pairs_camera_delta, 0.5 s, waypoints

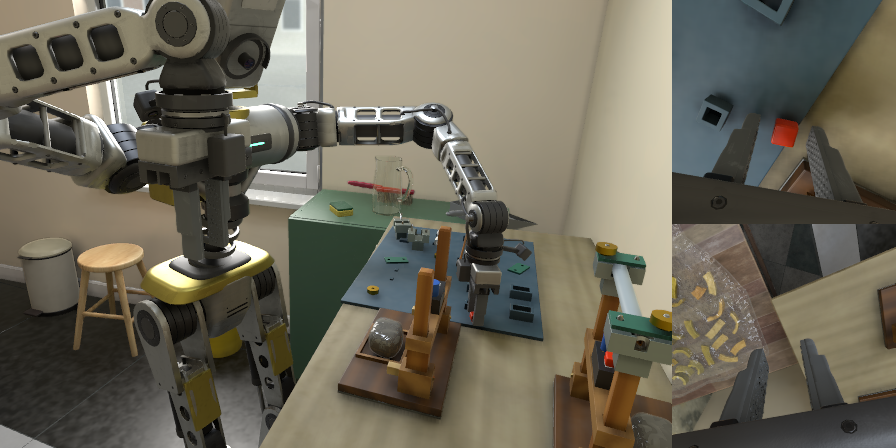R -136 18 499, -2 94 34, 44 -30 85, 29. L 287 183 977, -1 94 34, -6 34 -94, 41. Base. Camera 532, 2 -94 -34

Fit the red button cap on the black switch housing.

R: position x=+0 y=+0 z=+0 | L: position x=+0 y=+0 z=+0 rotation rx=+0.2 ry=+0.5 rz=+0.5 grip=-40
